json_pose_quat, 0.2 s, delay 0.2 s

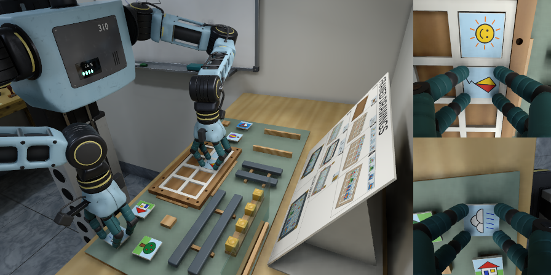R 321 -251 38, 0 0 -100, -100 9 0, 27, tips 19 -22 131, 19 21 131, -19 21 131, -19 -22 131. L 395 64 35, 0 0 -100, 100 0 0, 26, tips 19 20 131, 19 -22 131, -19 -22 131, -19 20 131. Base. Camera 720 -497 492, -44 74 -50, 88 47 -9
{"right": {"position": [0.321, -0.251, 0.038], "rotation": [0.001, -0.674, 0.739, 0.001], "gripper": 0.027, "thumb": [0.019, -0.022, 0.131], "index": [0.019, 0.021, 0.131], "middle": [-0.019, 0.021, 0.131], "ring": [-0.019, -0.022, 0.131]}, "left": {"position": [0.395, 0.064, 0.035], "rotation": [0.001, -0.709, -0.706, 0.000], "gripper": 0.026, "thumb": [0.019, 0.020, 0.131], "index": [0.019, -0.022, 0.131], "middle": [-0.019, -0.022, 0.131], "ring": [-0.019, 0.020, 0.131]}, "base": [0.000, 0.000, 0.000]}

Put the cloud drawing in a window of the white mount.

{"right": {"position": [0.322, -0.250, 0.037], "gripper": 0.011, "thumb": [0.019, -0.016, 0.130], "index": [0.019, 0.011, 0.128], "middle": [-0.019, 0.011, 0.129], "ring": [-0.019, -0.013, 0.129]}, "left": {"position": [0.395, 0.072, 0.051], "gripper": 0.036, "thumb": [0.019, 0.026, 0.131], "index": [0.019, -0.025, 0.131], "middle": [-0.019, -0.025, 0.131], "ring": [-0.019, 0.026, 0.131]}}
